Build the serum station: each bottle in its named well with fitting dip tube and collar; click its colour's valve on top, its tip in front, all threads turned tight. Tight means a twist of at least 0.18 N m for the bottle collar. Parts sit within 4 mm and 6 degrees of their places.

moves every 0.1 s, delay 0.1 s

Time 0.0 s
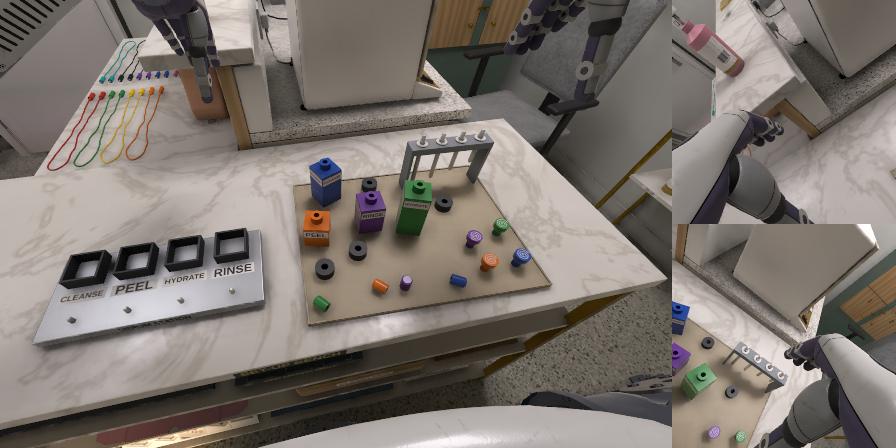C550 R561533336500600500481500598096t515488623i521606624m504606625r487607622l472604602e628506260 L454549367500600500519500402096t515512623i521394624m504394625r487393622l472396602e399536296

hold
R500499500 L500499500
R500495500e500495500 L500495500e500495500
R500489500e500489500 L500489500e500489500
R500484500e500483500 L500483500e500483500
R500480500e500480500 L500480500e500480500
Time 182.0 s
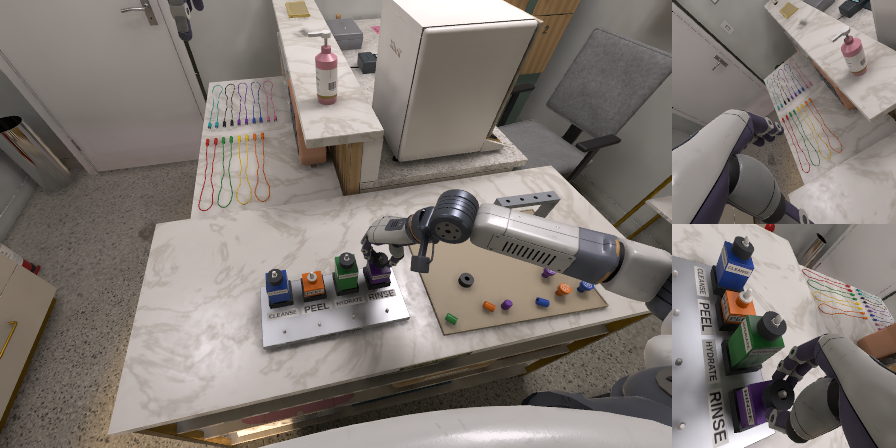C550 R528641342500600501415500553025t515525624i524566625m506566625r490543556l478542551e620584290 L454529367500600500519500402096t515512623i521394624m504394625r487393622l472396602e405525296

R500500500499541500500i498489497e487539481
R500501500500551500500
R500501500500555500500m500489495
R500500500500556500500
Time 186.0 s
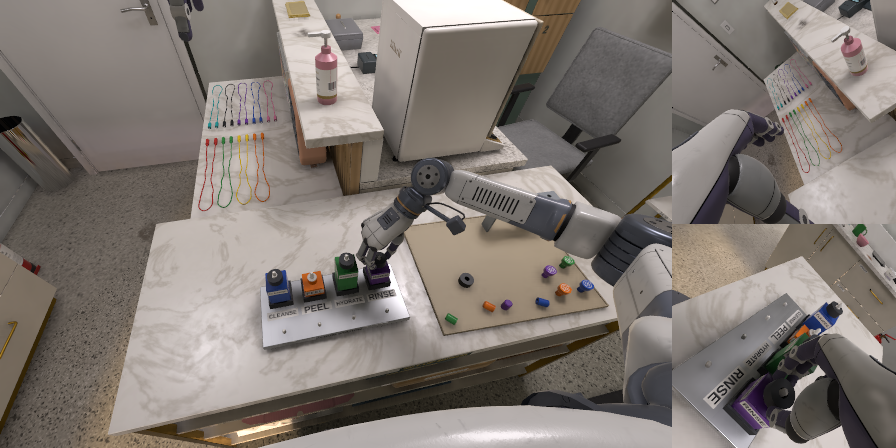C550 R528641342501600500403501476026t514527624i524567625m506568625r490541559l478541553e613581301 L454529367500600500519500402096t515512623i521394624m504394625r487393622l472396602e405525296

R501501500500551500500r500501498l500501498
R501501500500547500500e517501478
R500500499500546500500e508517476
R500500499500546501500r500501499e500534472
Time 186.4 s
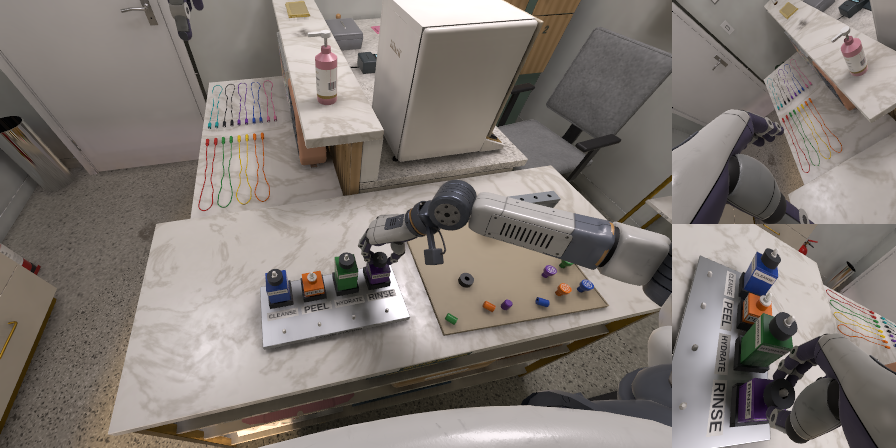C550 R528642342501600500407501536026t514527624i524567625m506568625r490542557l478542551e619580294 L454529367500600500519500402096t515512623i521394624m504394625r487393622l472396602e405525296

R500500500500547500500e490544474
R501501501500551500500
R501500501501556499500
R501500501501559499500
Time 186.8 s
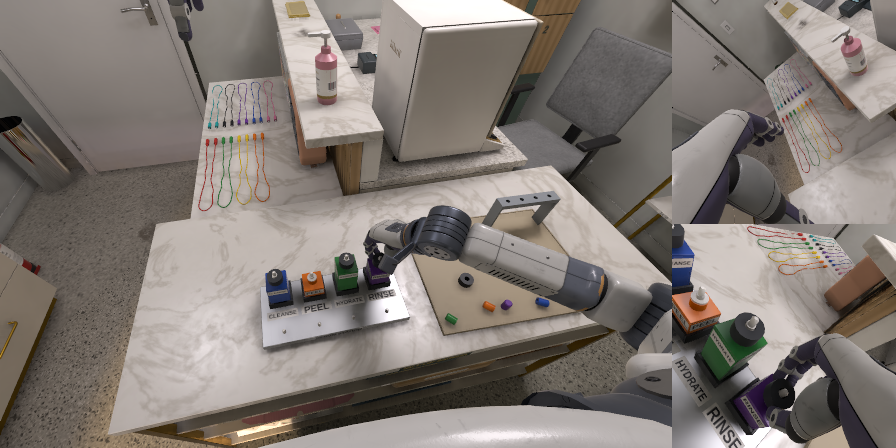C550 R528642342499600499451500587026t514527624i524567625m506568625r490542556l478542551e616596284 L454529367500600500519500402096t515512623i521394624m504394625r487393622l472396602e405525296

R501500500500558499500t503516496i499492498m500492498
R500500500500539499500t501506499i500497499m500497499
R500501500500513499500t500499500i500501500m500501500
R500501500499481499500t500497500i500503500m500503500
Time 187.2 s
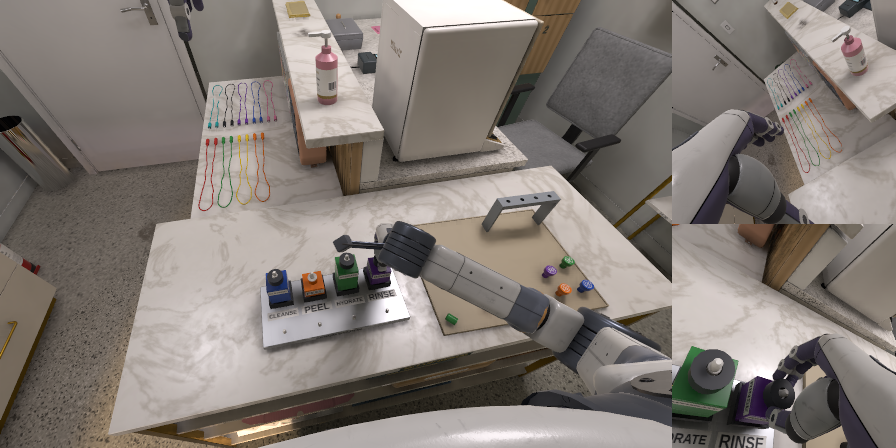C550 R528642342499600501512499599028t514525624i524568625m506568625r490542556l478542551e600612283 L454529367500600500519500402096t515512623i521394624m504394625r487393622l472396602e406525296

R501501500499457499500t500496500i500505500m500504500
R501500500500445500500
R500500500500442500500i500502500
R498499500500444500500t500499500r500500503l501498502e529450517
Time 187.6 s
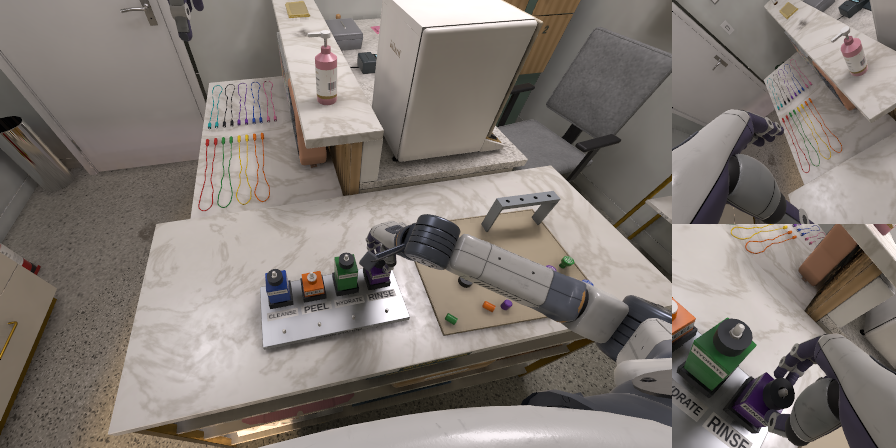C550 R528642342501600500446500584036t514522624i524572625m506572625r490542556l478542551e615598284 L454529367500600500519500402096t515512623i521394624m504394625r487393622l472396602e405525297

R498500501500448501500i499500500m500501500r500499504l500499502e519448525
R500500502499453501500t501499500i500501500r500497504l501498506e509458525
R501499502499456501500i500501500r500499505l500500504e499474522
R500499501499456501500l500499502
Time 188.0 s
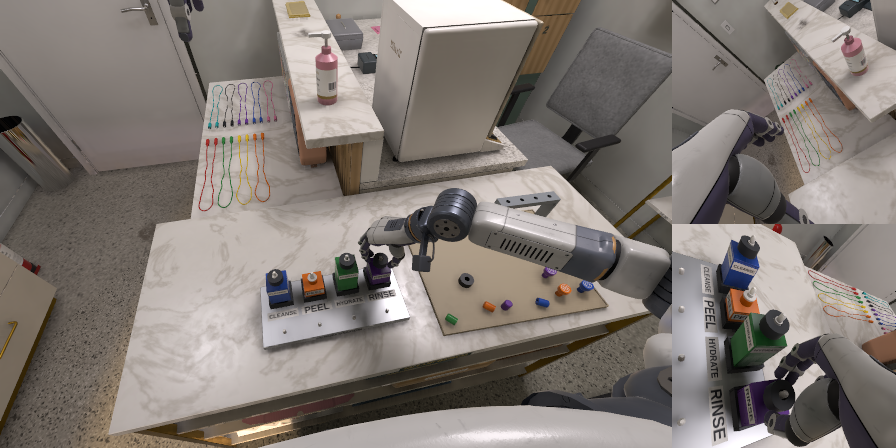C550 R528642342501600500405501531037t515521624i524573625m506573625r490540561l478540556e619582293 L454530367500600500519500402096t515512623i521394624m504394625r487393622l472396602e405525296

R500499500500453501500r500500504l500500502
R499500499500449501500r500500502
R498500500500446501500r500500502
R498500500500444500500l501500502
